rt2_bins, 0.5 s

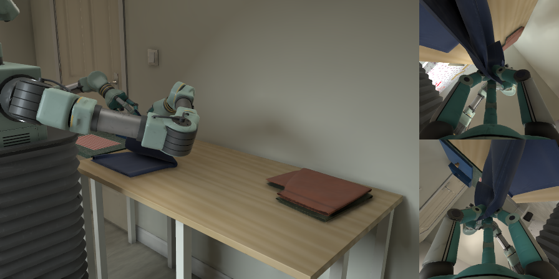R 545 -62 198, 16 84 -52, -97 4 -22, 1, tips 0 -14 146, 2 4 147, -7 2 148. L 545 64 197, 15 -84 -52, 97 4 22, 3, tips 0 14 147, -4 -4 144, -10 1 149. Base. Camera -354 -1181 519, 71 65 -27, 68 -73 1

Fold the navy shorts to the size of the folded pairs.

0 113 128 117 133 97 163 182 128 128 128 128 128 128 128 128 128 113 129 117 122 96 93 180 128 128 128 128 128 128 128 128 128 128 128 128
